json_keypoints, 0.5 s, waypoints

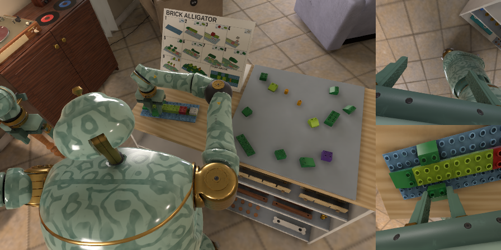R 571 16 39, 0 0 -100, -19 -98 0, 30. L 335 354 196, 0 0 -100, 0 -100 0, 110. Base. Camera -67 -242 857, 56 11 -82, 5 -99 -11
{"right": {"points": [571.2, 16.6, 159.3, 575.9, 41.0, 39.2, 566.4, -8.5, 39.3]}, "left": {"points": [335.0, 353.6, 316.5, 335.0, 288.6, 196.5, 334.9, 418.6, 196.5]}, "base": [0.0, 0.0, 0.000]}

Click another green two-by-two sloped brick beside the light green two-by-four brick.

{"right": {"points": [577.2, 14.9, 151.3, 579.1, 24.3, 31.2, 575.3, 4.7, 31.3]}, "left": {"points": [335.8, 353.8, 317.1, 335.7, 289.2, 196.9, 335.6, 419.2, 197.3]}, "base": [-0.1, 0.1, 0.000]}
